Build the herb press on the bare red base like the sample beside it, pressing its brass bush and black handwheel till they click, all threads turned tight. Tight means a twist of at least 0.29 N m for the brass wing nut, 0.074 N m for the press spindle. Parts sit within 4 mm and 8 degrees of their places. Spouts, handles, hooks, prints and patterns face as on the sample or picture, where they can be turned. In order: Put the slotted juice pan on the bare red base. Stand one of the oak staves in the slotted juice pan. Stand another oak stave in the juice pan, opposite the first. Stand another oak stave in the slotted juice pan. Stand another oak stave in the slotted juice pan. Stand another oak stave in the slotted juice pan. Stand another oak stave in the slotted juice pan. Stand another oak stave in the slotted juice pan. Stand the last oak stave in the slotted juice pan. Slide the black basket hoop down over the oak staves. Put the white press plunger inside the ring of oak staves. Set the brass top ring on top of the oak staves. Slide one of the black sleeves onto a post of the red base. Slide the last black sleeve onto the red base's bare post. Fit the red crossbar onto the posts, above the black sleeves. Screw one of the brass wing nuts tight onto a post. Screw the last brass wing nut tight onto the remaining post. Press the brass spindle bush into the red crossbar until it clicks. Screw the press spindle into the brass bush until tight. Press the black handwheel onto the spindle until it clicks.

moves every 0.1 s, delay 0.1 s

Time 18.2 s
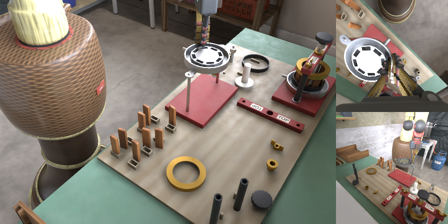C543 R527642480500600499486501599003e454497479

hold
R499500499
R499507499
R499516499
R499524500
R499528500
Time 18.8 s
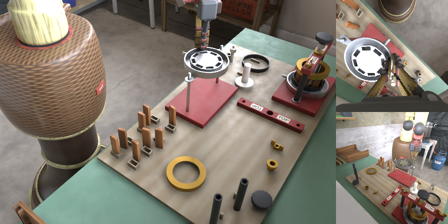C543 R527648480500600499486501599003e457499479

R499530499
R498529499
R498529499
R498529499
R499529499
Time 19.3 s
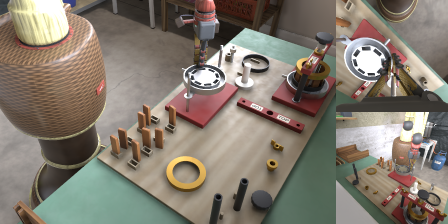C543 R527665480500600499486501599003e467508479

R499528499
R498526500
R498518500
R498510499
R498503499
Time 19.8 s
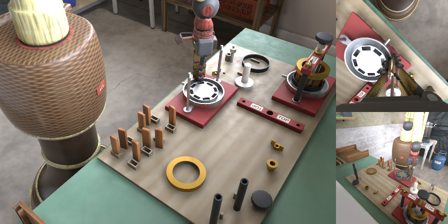C543 R527679480500600499486501599003e475518480

R499499499
hold
hold
R499499500500499500510
R499499500500499500507
R499498501500500500500
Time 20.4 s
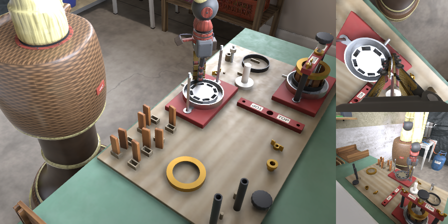C543 R527680480501600499486501599002e476519480

hold
R498497501
hold
hold
hold
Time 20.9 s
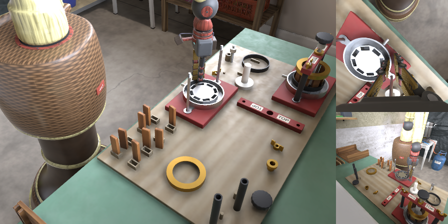C543 R527680481500600499486502599013e475519480

R499494500
R498488500
R497479499500501500500
R492472497500502500509
R483471495500506500500
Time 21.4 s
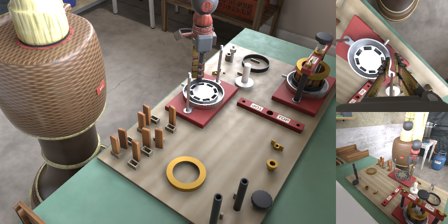C543 R526674481500600498486502599013e473516480

R472475491500510500500
R462484485501515500500
R457490480501519500500
R457493474501522501500
R462492468500524501500
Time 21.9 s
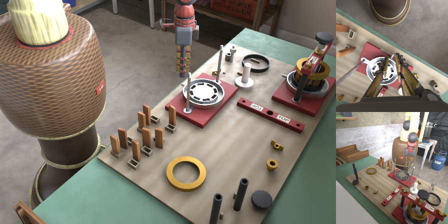C543 R509665474501600500511500599022e460504476

R470492461500526501500
R477493457500526501500
R488493453500525500500
R497493450500524500500
R505493450500522500500
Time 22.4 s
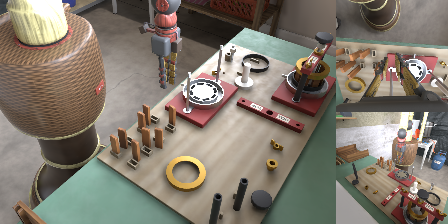C543 R497662452501600501554499584022e451500465

R509495453499520501500
R510498462499515501500
R510500472499510500500
R506501484499506499500
R502501494
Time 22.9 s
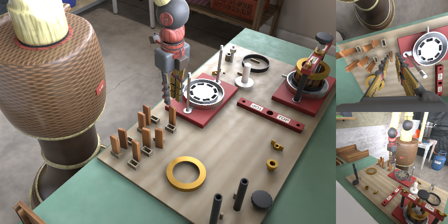C543 R502661433500600501575499566022e452502454

R500500498
hold
hold
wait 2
R499499501
hold
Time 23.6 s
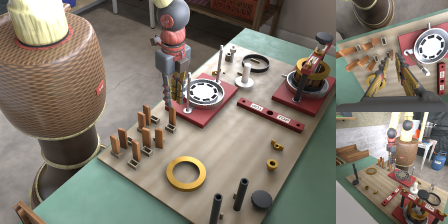C543 R502661432501600500576499565022e452502453

R500499501
hold
hold
hold
R498502500
R498507500
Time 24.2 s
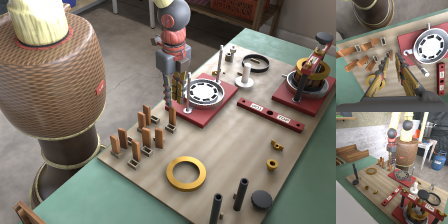C543 R503662432501600500576499565022e453502453

R499511499500499500500
R499513499
R499515500
R499515500500500500478
R499510500
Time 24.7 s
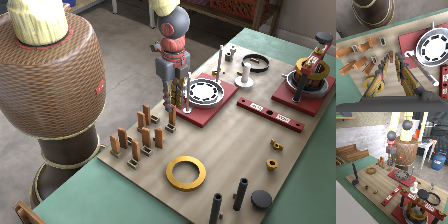C543 R502668432500600500576499566022e457507451

R499505500
hold
hold
hold
hold
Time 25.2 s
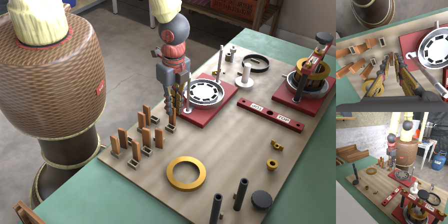C543 R503672432500600500576499566012e459509450

hold
hold
hold
hold
R499493500
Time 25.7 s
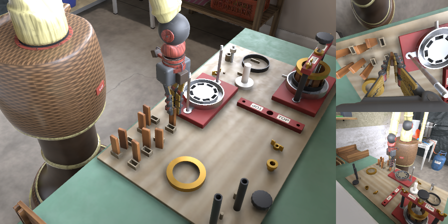C543 R503672432500600500576499566009e459509450

R498487500
R498478503500502500500
R497472509500504500500
R498471521500508500500
R499477533500513500500
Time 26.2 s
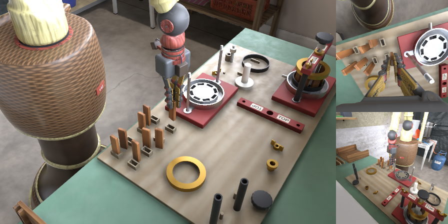C543 R502664434501600500577499563009e454503453

R506485542500519501500
R515493546501523501500
R526497542501524500500
R533499534501523499500
R532501522501518499500
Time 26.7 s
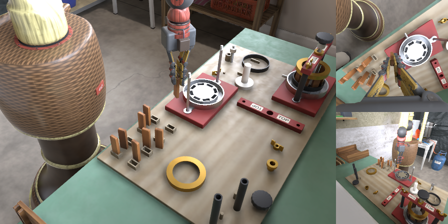C543 R508657454500600499594500534009e453500466

R525504513501512500500
R515504505501507499500
R506502502501503499500
hold
hold
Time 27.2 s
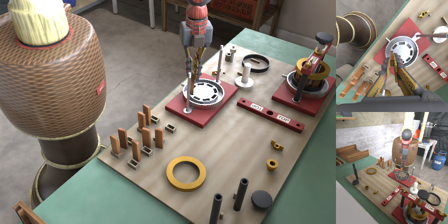C543 R519659461500600500599500514009e460503469

hold
hold
R499499499
hold
hold
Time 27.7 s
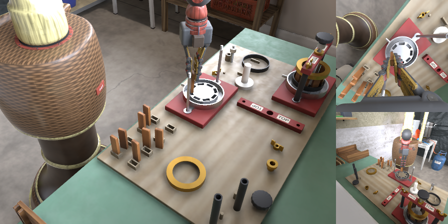C543 R519659461500600500599500514009e460503469

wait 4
R499499499
R499501499
R499503499
R499504499
R499504499
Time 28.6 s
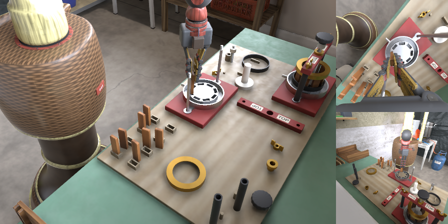C543 R519660461500600500599500514009e461504469

R499503499
R498503500
R498503500
R499504500
R499504499
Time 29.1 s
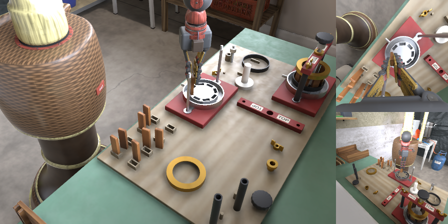C543 R519663461501600500599499514009e462506469

R499503499
R499503499
R499502499
hold
hold
hold
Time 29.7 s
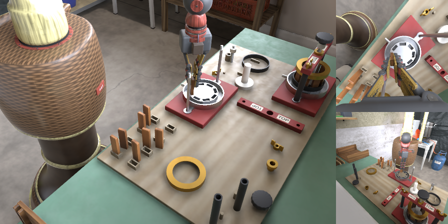C543 R519665461500600500599500514009e464507468

R499499500500500500510
R499499500500500500509
hold
hold
hold
hold
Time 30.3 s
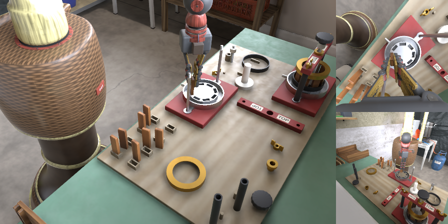C543 R519665461500600500599500514012e464507468

R498498499
hold
hold
hold
hold
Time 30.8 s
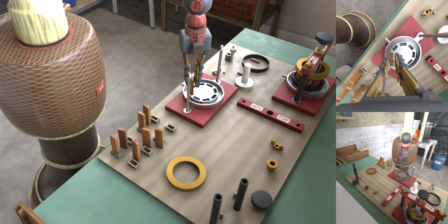C543 R519665461500600500599500514018e464507468

R499494499
R499488499
R498479499
R496472500500499500500
R488471499500496500500
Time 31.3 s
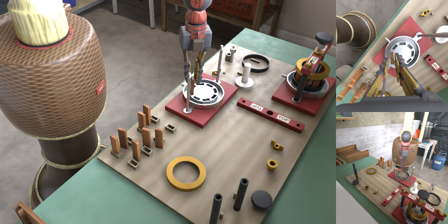C543 R519661461501600500599499514018e461505469

R478477497500492500504
R466489493500487500500
R458499489500483501500
R455505484500480501500
R458507478500479500500
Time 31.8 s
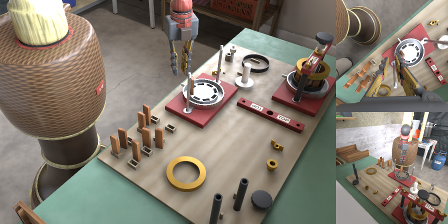C543 R506653459501600500595499532022e449496468

R461508472500479500500
R464508467500479501500
R470507463499480501500
R476507462499482501500
R482507467499486500500
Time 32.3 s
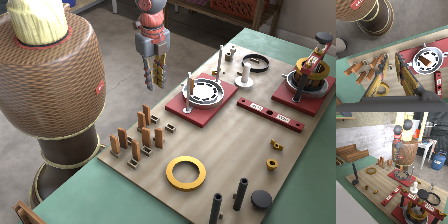C543 R487657444501600501576499565022e442495460

R488507475499490500500
R494505486499494501500
R498503494
R499501499
hold
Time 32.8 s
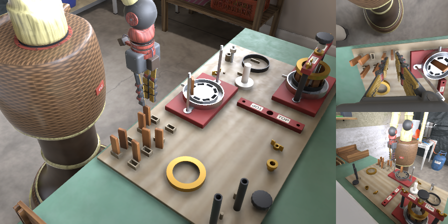C543 R482661433500600500565500576022e442498453

hold
hold
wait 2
R500499500
hold
hold
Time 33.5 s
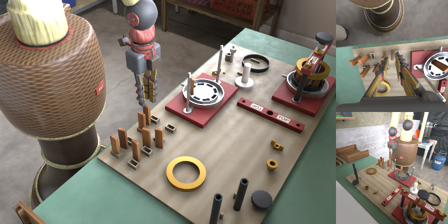C543 R482661433500600500565500576022e442498454

hold
R499503501500499499500
R499507501
R499511500500499500500
R500513499
R499516500
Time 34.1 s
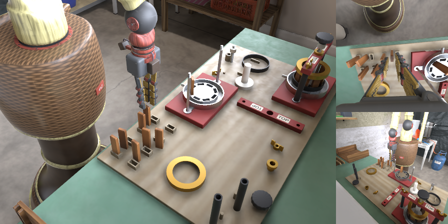C543 R482665433500600500564500577022e444500452

R499516500500500500478
R498511501
R499504500
R499500500
hold
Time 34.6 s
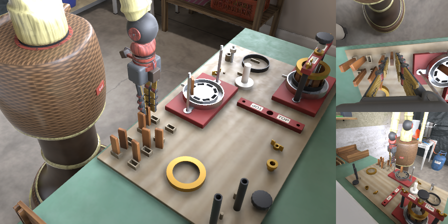C543 R482671433500600500564500577022e449504450

hold
hold
hold
hold
hold
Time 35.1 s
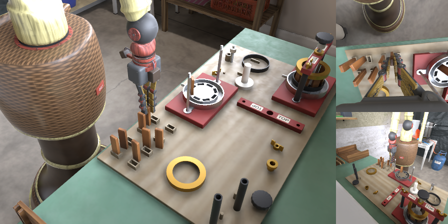C543 R482671433500600500564500577009e449504450

hold
R499494500
R499489501
R502480504500501499500
R506474509500503500500
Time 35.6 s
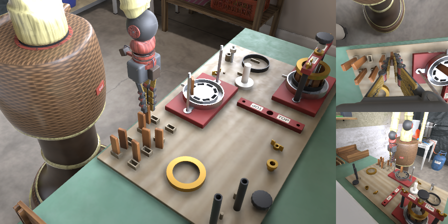C543 R482669433500600500564500577009e448503451

R513470517500507500500
R520471525500510500500
R527473530501512500500
R532476532501513500500
R535476530501514500500
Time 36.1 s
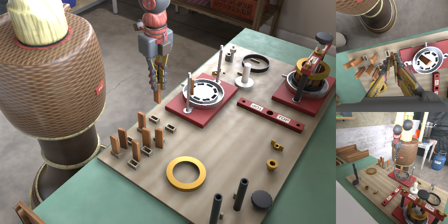C543 R492654445500600499575500566009e442495461

R536476528501515500500
R538476525501515500500
R540478522501515500500
R542484518501515499500
R543492515501515499500
